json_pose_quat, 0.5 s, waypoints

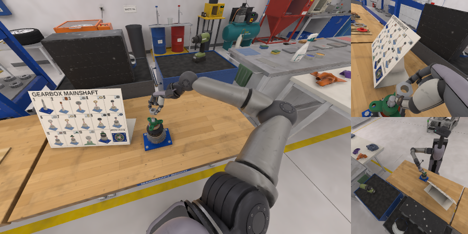R 475 -181 215, -10 53 -84, 98 22 2, 14, tips 14 22 104, 14 59 105, 5 38 53, -8 37 47. Base. Head -35 48. Camera 115 -47 584, 55 -38 -74, -58 -82 0
{"arm": {"position": [0.475, -0.181, 0.215], "rotation": [0.212, -0.597, -0.751, -0.185], "gripper": 0.014, "thumb": [0.014, 0.022, 0.104], "index": [0.014, 0.059, 0.105], "middle": [0.005, 0.038, 0.053], "ring": [-0.008, 0.037, 0.047]}, "base": [0.000, 0.000, 0.000], "head": [-0.613, 0.837]}

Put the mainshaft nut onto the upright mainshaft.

{"arm": {"position": [0.463, -0.169, 0.208], "rotation": [0.216, -0.594, -0.752, -0.185], "gripper": 0.000, "thumb": [0.015, 0.041, 0.098], "index": [0.016, 0.040, 0.099], "middle": [0.005, 0.038, 0.052]}, "head": [-0.610, 0.836]}
